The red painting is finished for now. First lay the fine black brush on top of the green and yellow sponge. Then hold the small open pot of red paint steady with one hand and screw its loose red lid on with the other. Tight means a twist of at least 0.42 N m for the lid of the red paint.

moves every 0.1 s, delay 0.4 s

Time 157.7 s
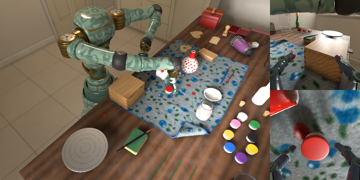C548 R545677409500600500562500422055t500467596i500533597e482625403 L507651430483507402401500517058t500535596i500466596e530626529

R497465500
R496459500
R492455499
R488455499
R483458498e488474489
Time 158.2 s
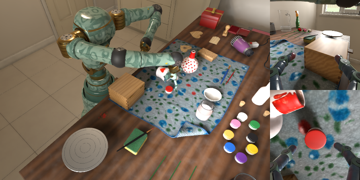C548 R545666409500600500562500422055t500467596i500533597e482618402 L507651430483507402401500517058t500535596i500466596e530626529

R480464498
R483474498
R488483499
R494491499
hold
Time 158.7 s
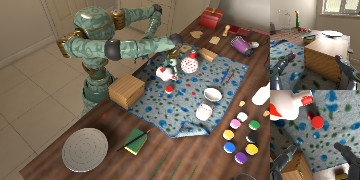C548 R540645408500600500562500422055t500467596i500533597e478607398 L507651430483507402401500517058t500535596i500466596e530626529

R498500500
hold
hold
hold
hold
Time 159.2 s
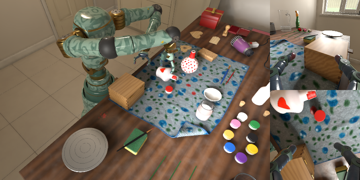C548 R536639408500600500562500422055t500467596i500533597e474602395 L507651430483507402401500517058t500535596i500466596e530626529

hold
R498499500
hold
hold
hold
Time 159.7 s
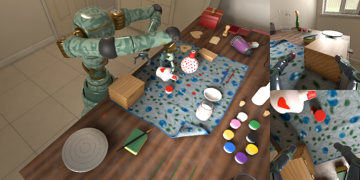C548 R536639408500600500562500422055t500467596i500533597e474602395 L507651430483507402401500517058t500535596i500466596e530626529

hold
hold
hold
hold
hold
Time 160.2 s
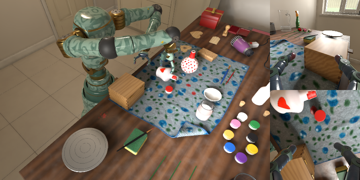C548 R536639408500600500562500422055t500467596i500533597e474602395 L507651430483507402401500517058t500535596i500466596e530626529

hold
hold
hold
hold
hold
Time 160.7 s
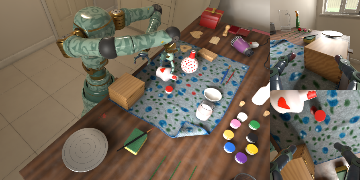C548 R536639408500600500562500422055t500467596i500533597e474602395 L507651430483507402401500517058t500535596i500466596e530626529

hold
hold
hold
hold
hold
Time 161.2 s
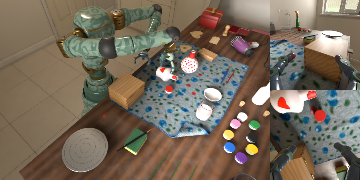C548 R536639408500600500562500422055t500467596i500533597e474602395 L507651430483507402401500517058t500535596i500466596e530626529

done
